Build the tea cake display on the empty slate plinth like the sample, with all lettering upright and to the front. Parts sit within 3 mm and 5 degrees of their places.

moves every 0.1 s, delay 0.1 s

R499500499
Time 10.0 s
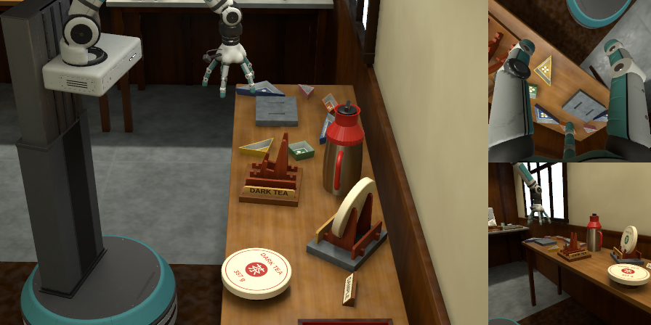C533 R488792825500600500529500596158t500410647i585472647m553573647r447573647l415472647e416658812

Ri502499499l498499499
R498501499i510497495l490497495
Ri519494489l481494489
Ri518494489l482494489
Ri516495489l484495489
Ri512496491l488496491
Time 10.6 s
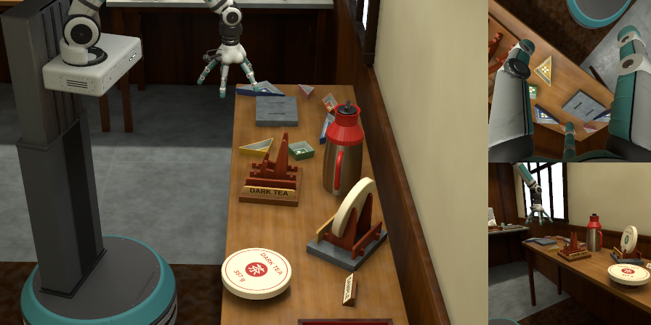C533 R488792825500600500529500596158t500410647i605466635m553573647r447573647l395466635e416658812

hold
hold
hold
R501502496500500498500t500504500m498497500r502497500
R504504491501500495500t500507500m496494500r504494500
R508507484501499491500t500510500m494492500r506492500
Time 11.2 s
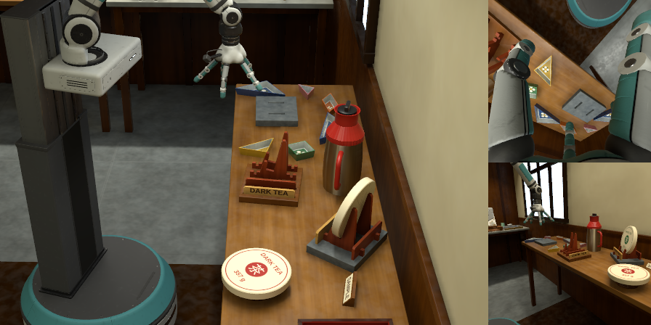C533 R488792824502600500529499596158t500412647i613463629m551571647r449571647l387463629e416658811

R512509479501498488500t500510500m494492500r506492500
R515511473500498485500t500509500m494492500r506492500
R517513469499498482500t500507500m494491500r506491500
R518514468499498482500t500505500m494491500r506491500
R518514467498498482500t500505500m494491500r506491500
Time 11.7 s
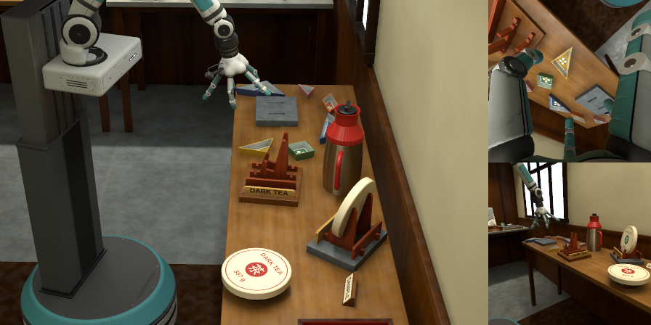C533 R496797812525597501525493597131t500426647i613463629m543559647r457559647l387463629e416658807

R519514466497498482500t500506500m493491500r506491500
R519514466496498482500t500507500m493491500r507491500
R519514466495498482500t500508500m493491500r507491500
R519514465494499482500t500508500m493491500r507491500
R519514466494499482500t500508500m493491500r507491500
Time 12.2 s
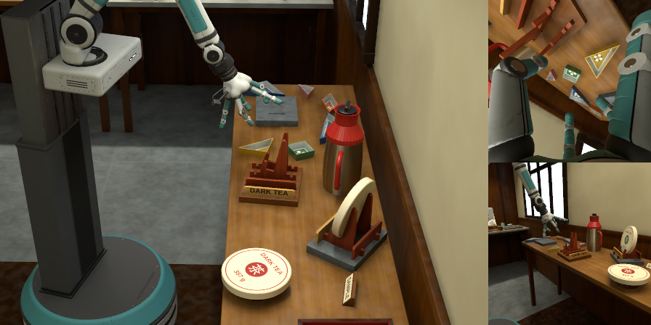C533 R510805792558581496518492598100t500437647i613463629m532545647r467545647l387463629e427666798

R518513468493498482500t500508500m493491500r507491500
R516512472493499484500t500509500m493490500r507490500
R513510477494500487500t500510500m493490500r507490500
R508508483496500491500t500510500m493490500r507490500
R504505489498500494500t500511500m493490500r507490500
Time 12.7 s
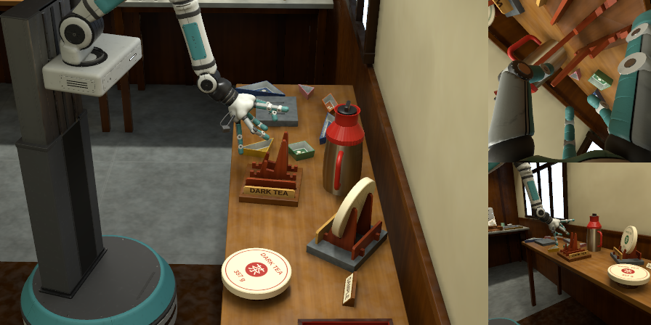C533 R519811777578561489514499599068t500451647i613463629m522531647r478531647l387463629e437678790

R501502494499500497500t500511499m493490499r507490499
R499501499499500499500t500511499m496495499r504495499
Rt500511500m496495500r504495500
Rt500511500m497496500r503496500
Rt500511500
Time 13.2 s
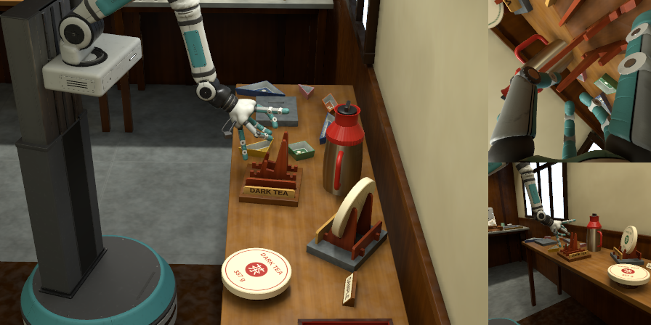C533 R520812775581558488514500599039t500468647i613463629m515520647r485520647l387463629e438680789

Rt500503499m498496499r503496499
Rt500510495i498501502m494491495r506491495l502501502
Rt500502500i500501500m501500500r500501500l500501500
Rt500502500i500501500m499499500r501499500l500501500
Rt500506497i498500501m496496497r503495497l502500501
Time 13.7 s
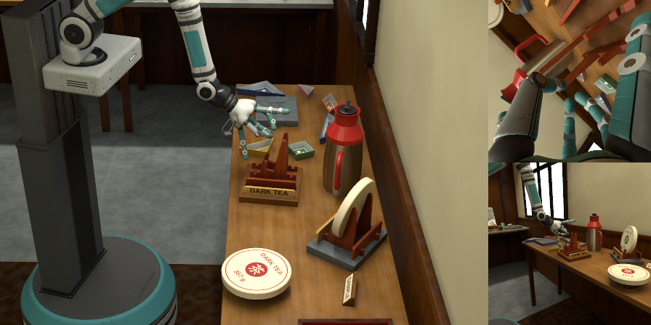C533 R520812775581558488514500599023t500478645i612464630m511514645r489515645l388464630e438680789

R498500499t500499501i501499499m502503501r498502501l499499499
R498501498t500500501i500499499m500501500r499500500l500499500
Rt500504499i496501503m498497499r502498499l504501503
Rt500499502i501500499m502503502r498503502l500500499
Rt500498502
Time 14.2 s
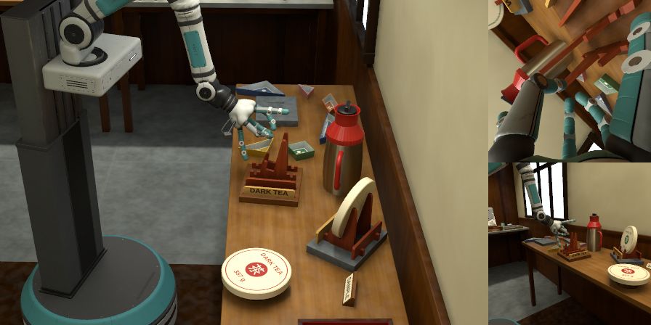C533 R520812775581558488514500599018t500482644i610464631m509513644r490513644l390464632e438680789

Rl496499497
R500501500l499500500
R503503499l499500500
R507506498
R511508497
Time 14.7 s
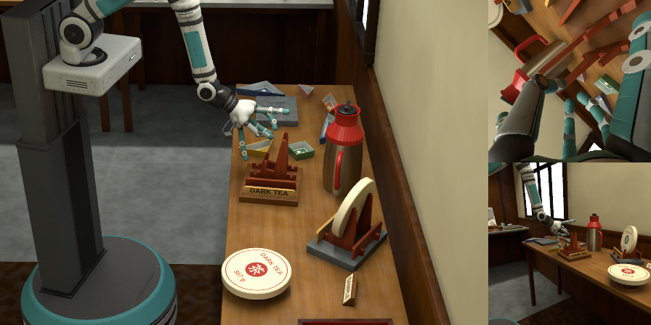C533 R521812775581558488514500599027t500478647i613464629m512518647r487517647l387463629e439680789

R514510497
R515511498
R513511498
R510509498
R507506498
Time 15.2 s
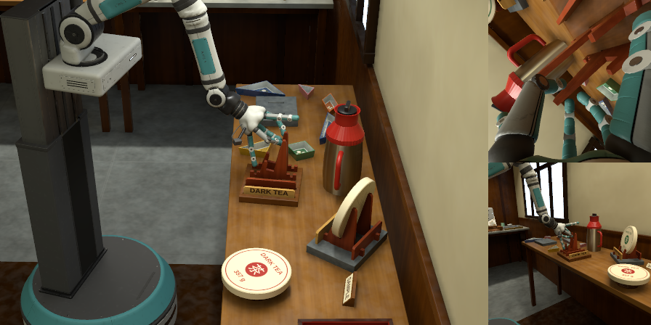C533 R530818774581558488514500599027t500478647i613464629m513518647r487517647l387463629e444688788

R504504498
hold
R500500499
Rt500502500m499498500r501498500
Rt500506500m497495500r503496500
hold
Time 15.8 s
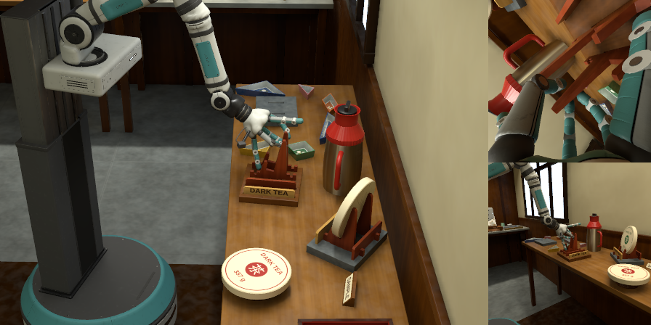C533 R532819773581558488514500599027t500479647i613464629m512518647r487517647l387463629e445689788

Rt500506500m497495500r504495500
Rt500506500m496495500r504495500
Rt500506500m496495500r504495500
Rt500506499m496495499r504495499
Rt500505497m497496497r503496497
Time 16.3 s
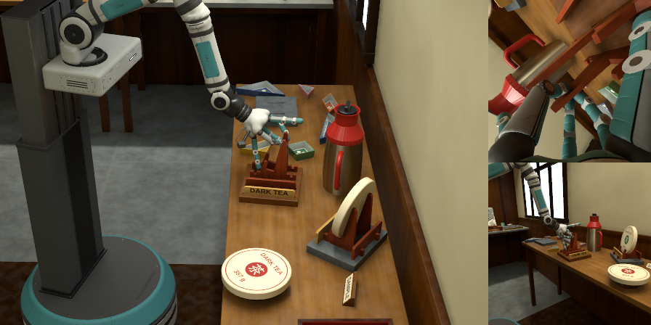C533 R532819773581558488514500599011t500487647i613464629m508511648r492511648l387463629e445689788

Rt500514490i496501504m492489491r508489491l503501503
Rt500523484i494502505m488483486r512483486l506502505
Rt500525482i494502505m487481485r513481485l508502507
Rt500524483i494502505l506502505
Ri494502505l506502505
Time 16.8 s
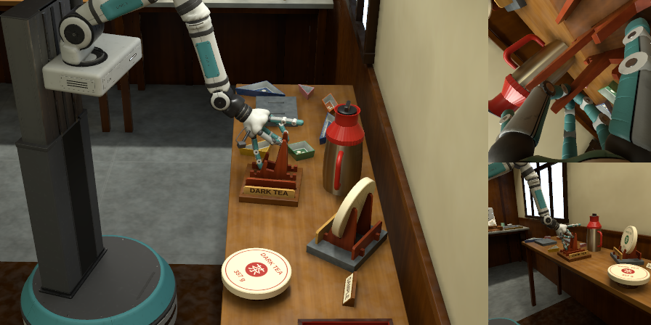C533 R532820773581558488514500599006t500489646i607465634m506509646r494509646l393465634e445689788

Ri494502505l506502505
Ri494502504l506502504
Ri494502504l503501502
R499498499i494502504
R499496499i494502504r511482485
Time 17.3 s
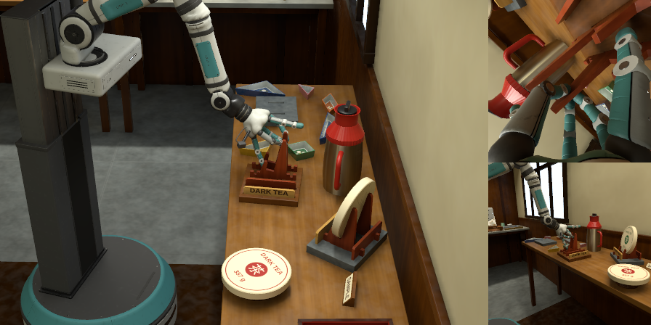C533 R532819773581558488514500599006t500489646i598468641m506509646r494509646l403468642e444689788

R499492500
R499487500
R499482502
R499479506
R499481516500499501500
